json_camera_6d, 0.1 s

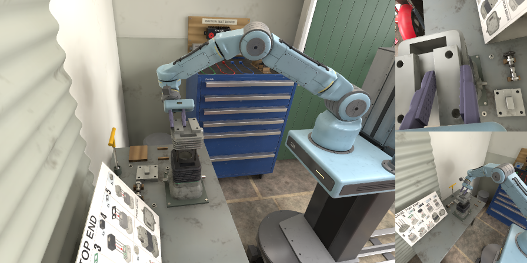R -83 -25 811, 12 94 -31, -98 6 -18, 30. Camera 691, 5 -86 -51
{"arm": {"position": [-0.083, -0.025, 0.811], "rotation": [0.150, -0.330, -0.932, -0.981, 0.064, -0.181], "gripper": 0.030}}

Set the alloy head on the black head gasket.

{"arm": {"position": [-0.084, -0.006, 0.823], "rotation": [0.138, -0.335, -0.932, -0.982, 0.077, -0.173], "gripper": 0.000}}
